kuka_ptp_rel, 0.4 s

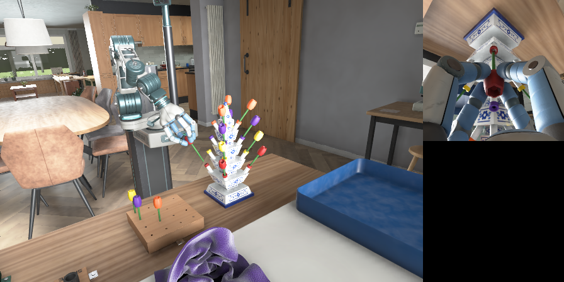R joints 79 -71 9 119 -28 28 -79, 510 -76 982, 38 37 -85, -6 93 37, 20, tips 0 -18 157, 19 0 158, 0 21 157, -20 0 157. Torso joints 582. Base. Camera 1374 -551 1306, -78 53 -32, 58 82 -5

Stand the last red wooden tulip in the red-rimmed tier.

PTP_REL {A1 -0.55, A2 -0.21, A3 0.99, A4 0.38, A5 0.70, A6 -1.43, A7 -0.25}
GRIP(5.4)
